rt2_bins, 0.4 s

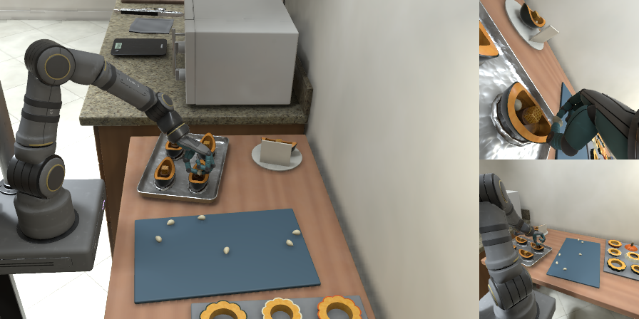R 446 117 920, 2 -34 -94, 95 -27 12, 3, tips 14 26 90, 15 48 92, 6 37 59. Base. Camera 412 -975 1746, 10 81 -58, 99 -9 5

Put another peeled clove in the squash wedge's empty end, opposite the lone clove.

0 125 131 115 126 128 128 251 128 128 128 128 128 128 128 128 128 128 128 128
